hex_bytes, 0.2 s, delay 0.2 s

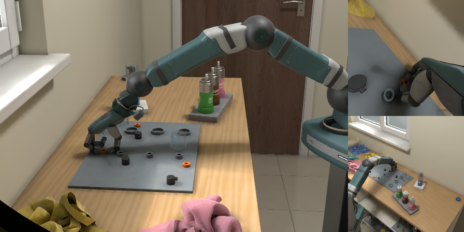R -211 607 1291, -1 100 0, -100 -1 -10, 9, tips 17 29 107, 18 62 108, 6 44 74. Base. Camera 1411, 0 35 94, 100 1 0

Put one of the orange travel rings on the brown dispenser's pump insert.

7E87F2739800800800FFF7F78128047F57F38058018017EB800800800
